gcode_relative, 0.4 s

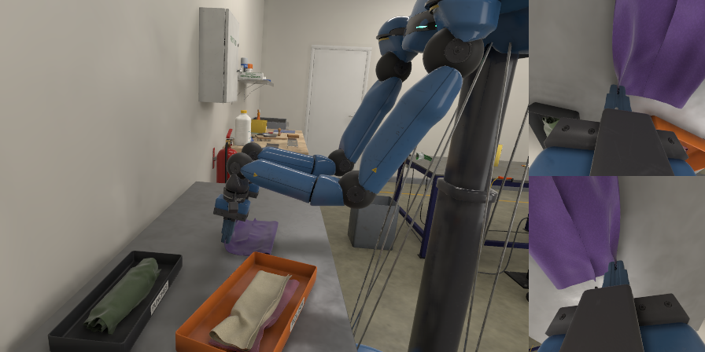R 569 -126 40, 14 0 -99, 99 -4 14, 3. L 577 101 44, 15 -1 -99, -99 5 -15, 3. Base. Camera 414 1003 469, 7 -97 -24, -100 -8 5

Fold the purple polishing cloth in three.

T1 G91 G1 X-15.6 Y-0.9 Z11.2 A-0.4 B-4.5 C0.3 S4.2
T2 G91 G1 X-19.2 Y-0.8 Z12.5 A-0.2 B-4.7 C0.5 S5.0
